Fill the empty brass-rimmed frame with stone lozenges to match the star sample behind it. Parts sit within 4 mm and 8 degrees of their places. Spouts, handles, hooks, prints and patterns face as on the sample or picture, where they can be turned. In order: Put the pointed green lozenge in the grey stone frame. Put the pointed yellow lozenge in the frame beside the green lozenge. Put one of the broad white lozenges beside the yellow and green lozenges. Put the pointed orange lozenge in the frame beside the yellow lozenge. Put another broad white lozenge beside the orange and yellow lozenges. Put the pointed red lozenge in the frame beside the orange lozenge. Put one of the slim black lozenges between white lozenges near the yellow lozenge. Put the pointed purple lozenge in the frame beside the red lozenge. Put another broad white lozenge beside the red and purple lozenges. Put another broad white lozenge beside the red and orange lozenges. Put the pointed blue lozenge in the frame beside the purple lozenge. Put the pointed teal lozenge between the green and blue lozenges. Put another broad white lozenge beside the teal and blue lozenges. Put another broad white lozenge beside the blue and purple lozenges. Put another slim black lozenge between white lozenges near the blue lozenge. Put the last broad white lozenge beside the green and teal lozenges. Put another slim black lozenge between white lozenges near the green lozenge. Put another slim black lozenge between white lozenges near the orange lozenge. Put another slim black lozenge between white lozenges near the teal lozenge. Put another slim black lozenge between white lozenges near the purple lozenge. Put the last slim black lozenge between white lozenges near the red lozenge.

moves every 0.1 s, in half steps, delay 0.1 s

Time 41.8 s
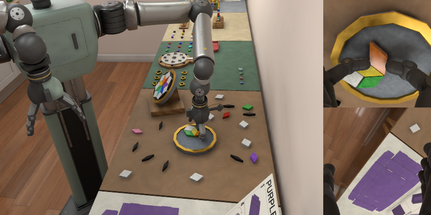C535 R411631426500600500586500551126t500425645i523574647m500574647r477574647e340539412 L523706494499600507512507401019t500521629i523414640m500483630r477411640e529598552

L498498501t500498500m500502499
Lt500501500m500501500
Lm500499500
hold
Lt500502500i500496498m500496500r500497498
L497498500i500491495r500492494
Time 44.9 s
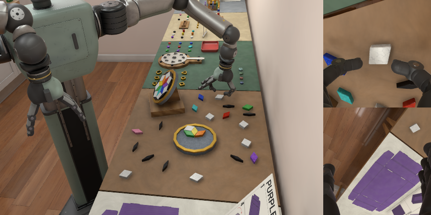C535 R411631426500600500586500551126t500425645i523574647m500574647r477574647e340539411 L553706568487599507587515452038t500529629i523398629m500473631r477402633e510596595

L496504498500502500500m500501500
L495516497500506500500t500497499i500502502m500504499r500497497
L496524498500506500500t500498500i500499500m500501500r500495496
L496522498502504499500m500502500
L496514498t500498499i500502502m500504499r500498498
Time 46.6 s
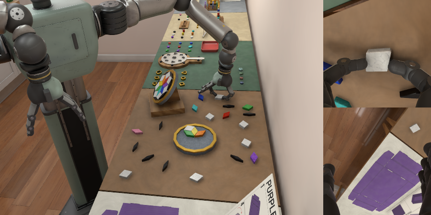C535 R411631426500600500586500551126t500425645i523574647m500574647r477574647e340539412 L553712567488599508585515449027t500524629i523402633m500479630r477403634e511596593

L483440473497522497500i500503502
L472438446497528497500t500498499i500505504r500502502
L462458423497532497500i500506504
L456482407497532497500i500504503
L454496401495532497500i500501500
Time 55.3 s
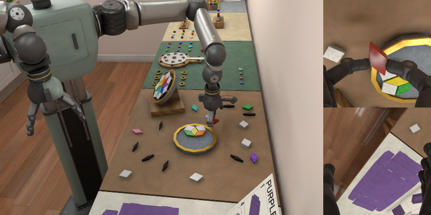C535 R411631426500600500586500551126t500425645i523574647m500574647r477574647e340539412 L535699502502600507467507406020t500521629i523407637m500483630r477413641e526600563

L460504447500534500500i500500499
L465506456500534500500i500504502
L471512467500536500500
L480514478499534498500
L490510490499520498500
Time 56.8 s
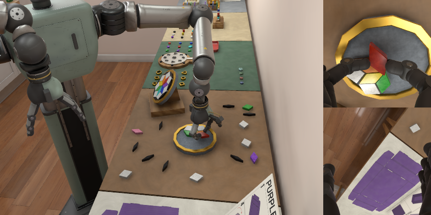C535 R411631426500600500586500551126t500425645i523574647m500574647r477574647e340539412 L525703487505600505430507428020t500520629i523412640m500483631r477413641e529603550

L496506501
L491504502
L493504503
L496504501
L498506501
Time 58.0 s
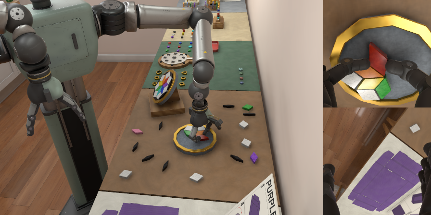C535 R411631426500600500586500551126t500425645i523574647m500574647r477574647e340539412 L524706488505600505430507428020t500520629i523412640m500483631r477413641e528604549

hold
Lt500502500m500498500
Li500493496m500497500r500493495
Li500490493r500489492
Li500489492r500488491
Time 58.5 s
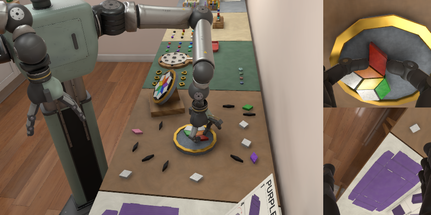C535 R411631426500600500586500551126t500425645i523574647m500574647r477574647e340539412 L524706487505600505430507428023t500522629i523409638m500481631r477410639e529604549

L496492501i500492494r500491493
L497484503502500499500i500494495r500494495
L503478507502496499500t500498500m500502499r500496497
L509476518500486500500t500496499i500501501m500505498r500501501
L522480537500476500500t500499500i500498498m500501500r500499499
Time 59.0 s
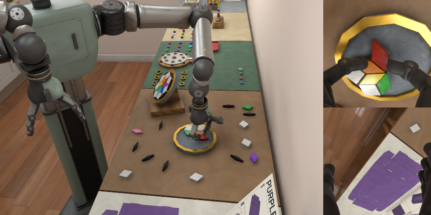C535 R411631426500600500586500551126t500425645i523574647m500574647r477574647e340539412 L525703488505600506432508427023t500522629i523400632m500481630r477398629e529603550

L536488561500472500500t500498499i500498498m500503499r500502501
L544494577500472500500t500500501i500497497m500499501r500498498
L549496584500470500500t500499500m500502500r500499499
L552496584499470498500m500499501r500498499
L551496582500470500500
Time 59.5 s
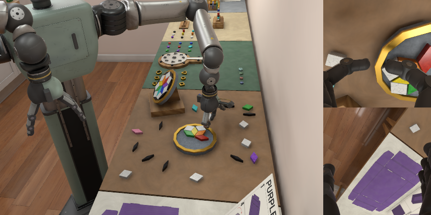C535 R411631427500600500586500551126t500425645i523574647m500574647r477574647e340539412 L536701507503600507454507411019t500520629i523401632m500483630r477398630e526600565

L549498584500472500500
L550498585500472500500
L550498585502470499500
L551498582500470497500
L548500579499472498500
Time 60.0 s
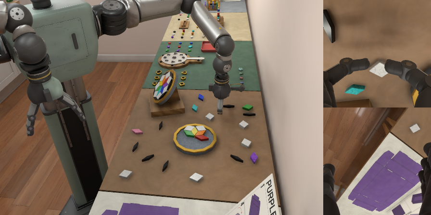C535 R411631426500600500586500551126t500425645i523574647m500574647r477574647e340539412 L550701529501600508480508402019t500519628i523401632m500482631r477397629e520596580

L546504576500472500500
L536512564500470500500
L526520546499470498500
L514520527502478499500
L503508510502490499500
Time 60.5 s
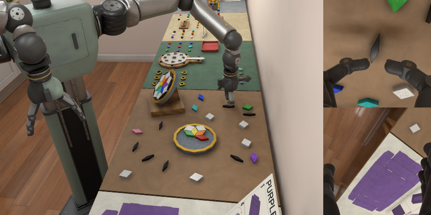C535 R411631426500600500586500551126t500425645i523574647m500574647r477574647e340539411 L561705546500600507507507401020t500519628i523401632m500482631r477397629e517594585

hold
L497496500
hold
L498506501m500501500
L497518503t500498499i500498498m500504498r500501501
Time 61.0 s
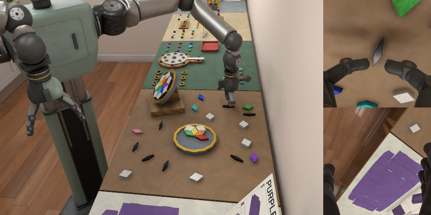C535 R411631426500600500586500551126t500425645i523574647m500574647r477574647e340539411 L561706547500600507510507401019t500519628i523401632m500482631r477397629e517594585

L494524502t500499500i500496497m500501500r500500499
L494522502m500501500r500500499
L497514503t500498500i500499499m500503499r500502502
L498508501t500500501i500498498m500500501r500498498
Lt500498500i500501501m500503499r500498498
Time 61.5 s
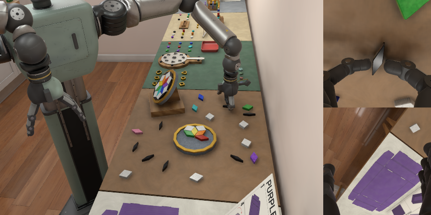C535 R411631426500600500586500551126t500425645i523574647m500574647r477574647e340539411 L561711547500600507510507401015t500518628i523399631m500485630r477401633e518595583

Lt500499500i500498499m500499501r500496496
L497498500m500501500
Lt500496500m500504501r500496496
Lt500495500
Lm500505500
Lt500500499m500501499
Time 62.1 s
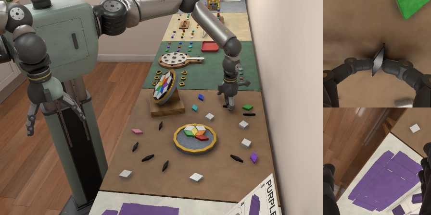C535 R411631426500600500586500551126t500425645i523574647m500574647r477574647e340539411 L561712547500600507510507401009t500515629i523398630m500488631r477401633e518595583

Lt500499498i500501501m500504497r500498499
L498494501i500504503r500501501
L496476501t500498499i500505504m500505498r500503502
Re503500500 L492456496i500505504m500504499r500504503e489498519
L475440479497500500500i500506505r500504503
L455438459t500497499i500506504r500505504
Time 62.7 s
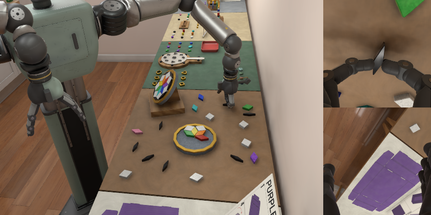C535 R411631426500600500586500551126t500425645i523574647m500574647r477574647e340539412 L560707547500600507510507401008t500515629i523403634m500489630r477404635e517595585

L435458447498498501500i500504503r500505503
L426482434
L421496427497500500500i500502501m500504498r500501500
L420500429497500500500i500501501r500503502
L420498429
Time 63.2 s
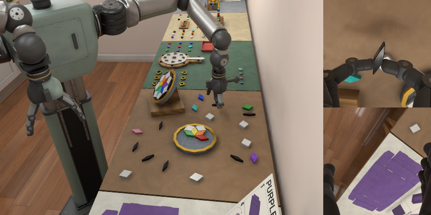C535 R411631426500600500586500551126t500425645i523574647m500574647r477574647e340539412 L544699531500600505510505401008t500515629i523409638m500489631r477410639e516594586

L419498431498498501500i500501500r500504502
L422502432497498500500i500498498
L429506437496498501500
L443514451i500502501
L461520467
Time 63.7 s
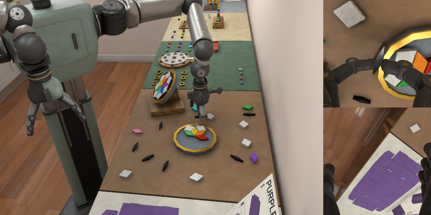C535 R411631426500600500586500551126t500425645i523574647m500574647r477574647e340539412 L524699512500600503512503401008t500515629i523408638m500489631r477414641e522597576

L479512483
Li500503502
L497498503497500500500
hold
hold
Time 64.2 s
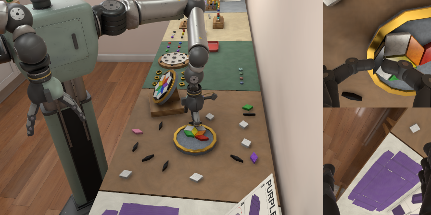C535 R411631426500600500586500551126t500425645i523574647m500574647r477574647e340539412 L518702508500600502512502401008t500515629i523413640m500489631r477414641e523599572

hold
L499500498
L496502498502500499500
L496504501
L497506500
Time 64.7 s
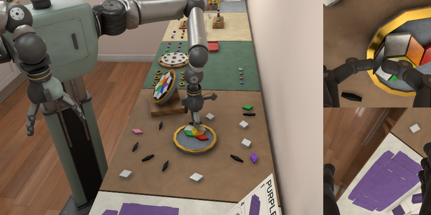C535 R411631426500600500586500551126t500425645i523574647m500574647r477574647e340539412 L518703507500600502512502401008t500515629i523413641m500489631r477414641e524599571

L496506498
L496504498
L499506498
L497508500
hold
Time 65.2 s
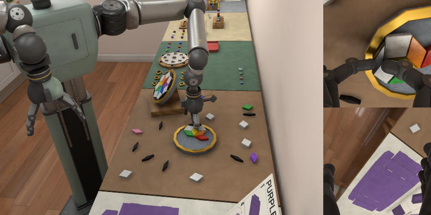C535 R411631426500600500586500551126t500425645i523574647m500574647r477574647e340539412 L518705507500600502512502401008t500515629i523413641m500489631r477414641e524600570

L498500501
hold
hold
Lm500503499
Lt500499500m500501500
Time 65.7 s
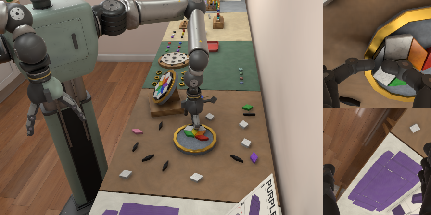C535 R411631426500600500586500551126t500425645i523574647m500574647r477574647e340539412 L518706507500600502512502401008t500515629i523413641m500489631r477414641e524600570

Lt500501500m500499500
hold
Lt500502500m500499500
Lt500502500m500498500
Lt500502500m500498500
hold
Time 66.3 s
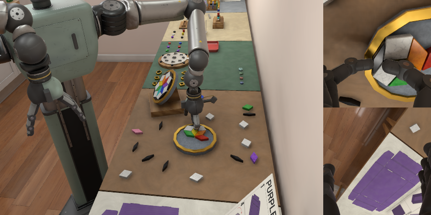C535 R411631426500600500586500551126t500425645i523574647m500574647r477574647e340539412 L518706507500600502512502401012t500517629i523413641m500487631r477414641e524600570

hold
L497490500t500501500
L497482500500498500500t500501500m500499500
L500482500500488500500t500504500i500494496m500495500r500493496
L502484499500476503500t500508500i500489492m500491500r500489493
L505488493500466503500t500510501i500488491m500489500r500487491
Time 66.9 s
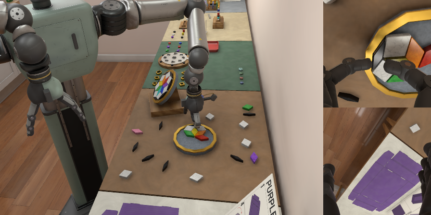C535 R411631426500600500586500551126t500425645i523574647m500574647r477574647e340539412 L518703507500600502518502402017t500519629i523411639m500484631r477411639e524599571

L508492491500464503500t500510501i500490492m500490500r500490493
L511496488500464503500t500506501i500493495r500494495
L513496487500462503500r500497497
L514496486500462503500t500501500r500498498
L516496485500464503500
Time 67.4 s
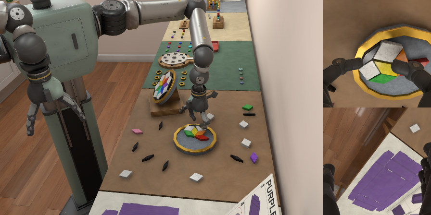C535 R411631426500600500586500551126t500425645i523574647m500574647r477574647e340539412 L522702504496600501551503414038t500529629i523398629m500473631r477399630e524599569

L517496483498464501500
L519496482498462501500e508496481
L519498479498462501500
L521496478498464501500
L519498482500464503500
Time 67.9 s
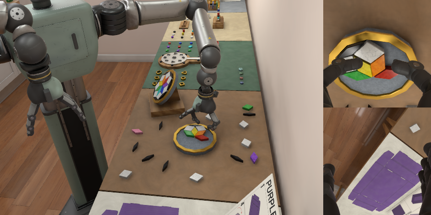C535 R411631426500600500586500551126t500425645i523574647m500574647r477574647e340539412 L528701499494600499577503437039t500529629i523398630m500473631r477397629e525599566

L521498481498462501500
L521498481498462501500
L519498482497464503500
L519498482497464503500
L519496479497464500500
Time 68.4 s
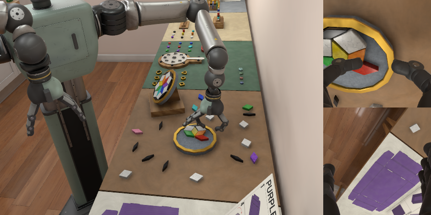C535 R411631426500600500586500551126t500425645i523574647m500574647r477574647e340539412 L534702493493600495594505467039t500529629i523398630m500473631r477397629e526600563

L519496479497464500500
L521498481498464501500
L521498481498462501500
L521498481497462500500
L521498481497464500500
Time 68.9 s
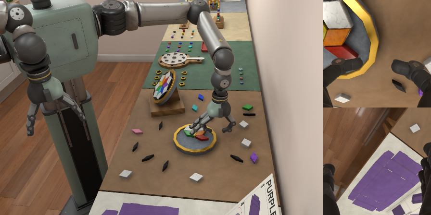C535 R411631426500600500586500551126t500425645i523574647m500574647r477574647e340539412 L540701487495599491600506502039t500529629i523398630m500473631r477397629e527601560

L519498482497464500500
L518498481497464500500
L519496479497464500500
L519496479497462500500
L519498482496462498500
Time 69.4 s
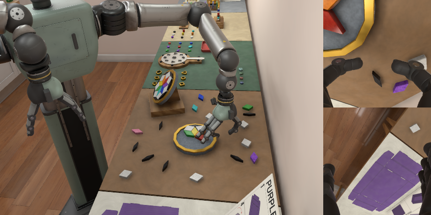C535 R411631426500600500586500551126t500425645i523574647m500574647r477574647e340539412 L546701482498599487593506536039t500529629i523398630m500473631r477397629e528602556

L519498482496464498500
L521496478497466500500
L537498463497476500500e507504454
L557500447499486498500e508504427
L568502435
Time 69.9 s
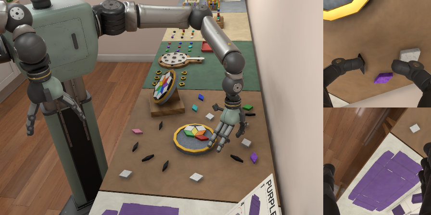C535 R411631427500600500586500551126t500425645i523574647m500574647r477574647e340539412 L555702474503599485579507561039t500529629i523398630m500473631r477397629e528603551

L568506435
L554516449
L535522467
L517514486
L503502497
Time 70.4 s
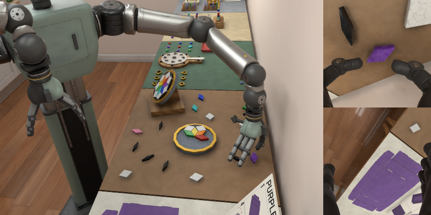C535 R411631426500600500586500551126t500425645i523574647m500574647r477574647e340539412 L570706460503599485578507562039t500529629i523398630m500473631r477397629e528607528

hold
hold
L499500498500490500500t500501500m500499500
L500504497500478500500t500503500m500497500
L500504497500474500500
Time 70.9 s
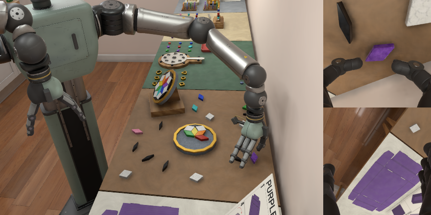C535 R411631426500600500586500551126t500425645i523574647m500574647r477574647e340539412 L571706460504599485575507566039t500529629i523398630m500472631r477397629e528608527

L499504498500478500500t500500499m500500499
L497508500500486500500t500499500m500501500
L498516501
L498518501m500501500
L496514501
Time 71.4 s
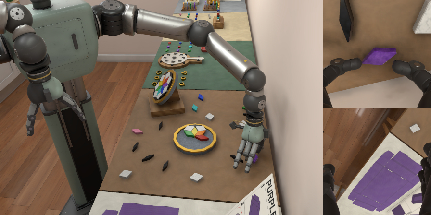C535 R411631426500600500586500551126t500425645i523574647m500574647r477574647e340539412 L571710459506599486565507576041t500530629i523398630m500471631r477397629e527610525

L496506501
hold
L498498501
L498498501t500498500m500502500
Lt500495500m500505500
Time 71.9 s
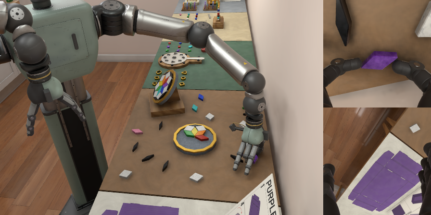C535 R411631426500600500586500551126t500425645i523574647m500574647r477574647e340539412 L571712459506599486565507576040t500530629i523398630m500472631r477397629e527611525

L496498501m500505500
Lt500496500m500505500
Lt500497500m500505500
Lm500505500
Lt500497500m500505500
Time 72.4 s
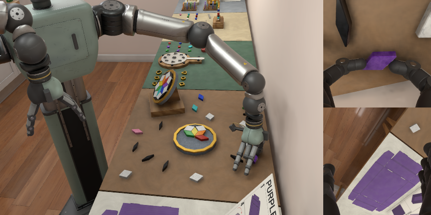C535 R411631426500600500586500551126t500425645i523574647m500574647r477574647e340539412 L571712459506599486565507576029t500525630i523398630m500478631r477397629e527611525

Lt500501499m500501499
Lt500499498i500501501m500503498r500502502
Li500504503m500504498r500505505
Lt500497499i500506505m500504499r500506505
Li500506505m500504499r500506505
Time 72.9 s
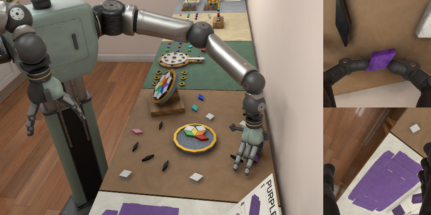C535 R411631426500600500586500551126t500425645i523574647m500574647r477574647e340539412 L571712459506599486565507576024t500524628i523400632m500482630r477400631e527611525

Li500506505r500506504
Lt500497499i500506504r500506505
L496494501i500503502m500504499r500506504
L496476501r500505503
L493456503499502498500i500503502r500499499
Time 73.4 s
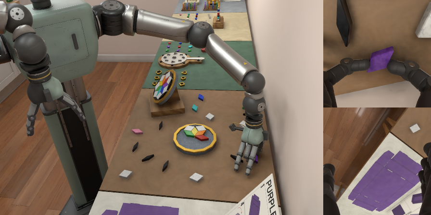C535 R411631426500600500586500551126t500425645i523574647m500574647r477574647e340539412 L571711459506599486565507576021t500522628i523408638m500484630r477409638e527611525

L472440513t500498500m500503499
L445438524502502499500t500498500m500502500r500493495
L442458526502502499500t500498501i500488490m500501502r500486489
L466484515t500495501m500503502
Lt500495501m500503501
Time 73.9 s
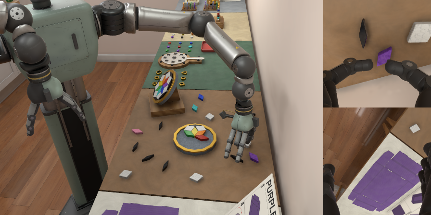C535 R411631427500600500586500551126t500425645i523574647m500574647r477574647e340539412 L561699464507599486567506574015t500520628i523405635m500487630r477405636e529605537

Lt500495500i500495496m500505500
Lt500495500m500505500
Lt500496500m500505500
Lt500496500m500505500
L500498500t500501500m500494500
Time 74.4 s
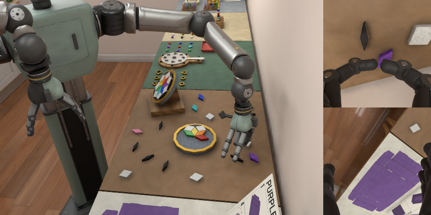C535 R411631426500600500586500551126t500425645i523574647m500574647r477574647e340539412 L561699464507599486567506574002t500513629i523397629m500494631r477398629e529605538

L512500496t500506500m500489500
L525504490t500509500m500486500
L536512484t500511500m500487500
L537518483498502501500t500509500m500491500
L525524490
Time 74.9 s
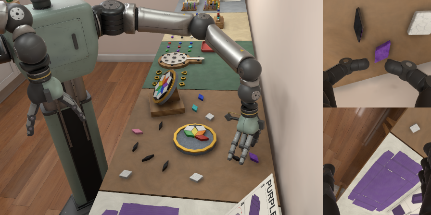C535 R411631426500600500586500551126t500425645i523574647m500574647r477574647e340539412 L568702461506599486567506574023t500521629i523397629m500480631r477398629e529606533

L512524496
L503514500
hold
hold
L496510501t500498500m500501500
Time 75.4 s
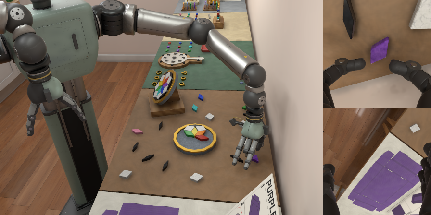C535 R411631427500600500586500551126t500425645i523574647m500574647r477574647e340539412 L571706460506599486567507574031t500526629i523397629m500477631r477398629e528609527

L496522501t500497499m500502499
L497524500t500495499i500505504m500504499r500503502
L498516501t500499500i500500501m500501500r500500499
L497510503t500498499i500502502m500503499r500501501
L496504501t500501501i500498498m500499501r500496496
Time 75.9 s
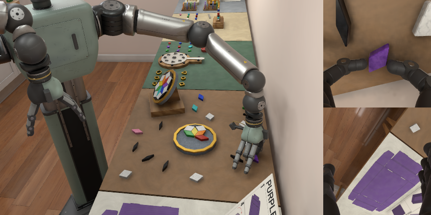C535 R411631426500600500586500551126t500425645i523574647m500574647r477574647e340539412 L571711460506599486567507574026t500522628i523399631m500479630r477402633e527611526

Lr500496496
Lr500496496
Lt500499500m500502500r500497497
Lt500495500m500505500
hold
Lt500495500m500505500
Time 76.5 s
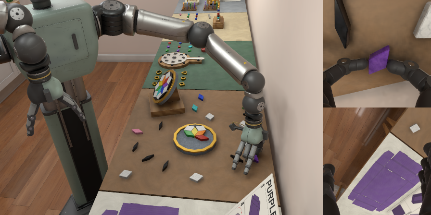C535 R411631426500600500586500551126t500425645i523574647m500574647r477574647e340539412 L571712460506599486567507574024t500522629i523398629m500480631r477401633e527612526

Lt500500499i500500501m500502499
Lt500499498i500503502m500504497r500499499
L497494503i500505504r500501501
L497478503t500497498i500506505m500505498r500502502
L491456505i500505504m500504499r500502502
L469440512i500505504
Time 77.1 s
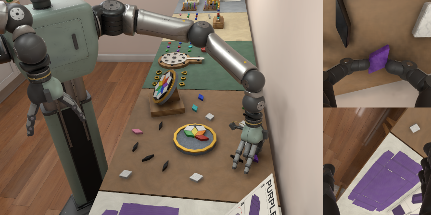C535 R411631426500600500586500551126t500425645i523574647m500574647r477574647e340539412 L571710460506599486567507574020t500520629i523402632m500483630r477403635e527611527

L446438523502502499500i500506505r500502502
L424456533t500498499i500506504
L409480540502502499500i500507504
L403494542t500497499i500504502
L402498540500502500500i500503502r500501500
